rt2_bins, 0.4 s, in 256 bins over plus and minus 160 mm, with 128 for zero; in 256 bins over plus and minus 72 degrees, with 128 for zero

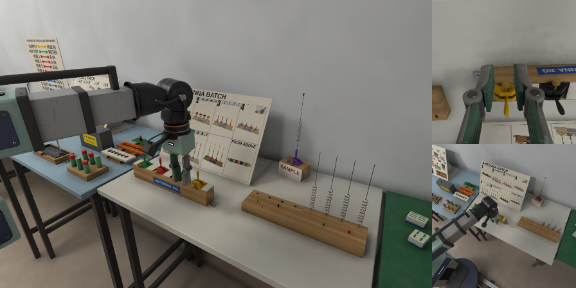R 252 559 115, 0 0 -100, -100 0 0, 21. Base. Camera 665 128 476, -52 75 -41, 83 56 -2

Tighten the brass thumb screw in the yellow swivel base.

0 128 127 128 128 128 128 198 128 128 128
